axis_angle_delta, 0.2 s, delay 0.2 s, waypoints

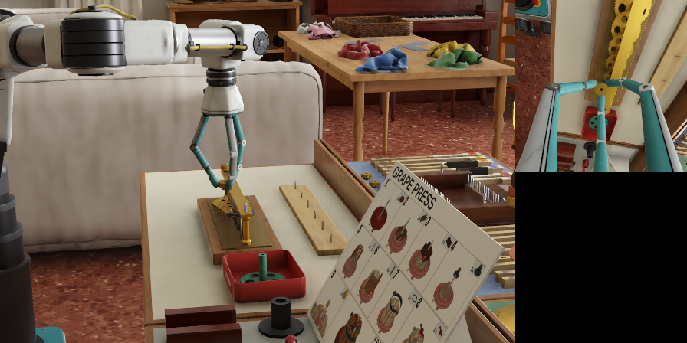R 479 -321 139, 0 0 -100, 92 -40 0, 21, tips 0 -15 199, 14 9 199, -16 10 199. Camera 84 -1965 616, 26 93 -26, 96 -28 -2

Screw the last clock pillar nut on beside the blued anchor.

position: 2.0 -7.8 0.9; rotation: -0.01 0.01 1.00 23.6; gripper: 0.7; thumb: 0.0 0.8 -0.2; index: -1.5 -0.6 -0.5; middle: 1.5 -0.9 -0.5
